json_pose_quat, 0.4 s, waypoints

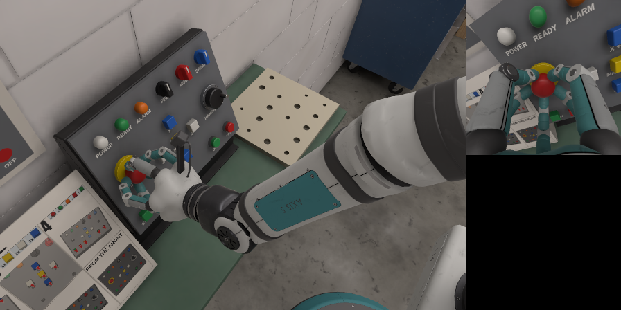R 672 138 224, 93 0 -38, -37 -17 -91, 32, tips 0 -24 146, 22 -7 146, 14 19 146, -14 20 146, -23 -7 146. Base. Camera 335 341 831, 31 -47 -83, -81 -59 4
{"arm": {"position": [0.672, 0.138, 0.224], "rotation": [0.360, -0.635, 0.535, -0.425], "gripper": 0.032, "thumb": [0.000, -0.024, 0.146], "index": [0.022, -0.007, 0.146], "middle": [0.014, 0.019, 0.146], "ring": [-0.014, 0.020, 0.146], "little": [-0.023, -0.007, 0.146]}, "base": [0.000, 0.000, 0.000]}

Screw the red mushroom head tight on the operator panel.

{"arm": {"position": [0.672, 0.137, 0.225], "rotation": [0.505, -0.354, 0.750, -0.238], "gripper": 0.017, "thumb": [0.000, -0.010, 0.139], "index": [0.005, -0.001, 0.135], "middle": [0.003, 0.004, 0.135], "ring": [-0.003, 0.003, 0.135], "little": [-0.003, -0.004, 0.135]}}
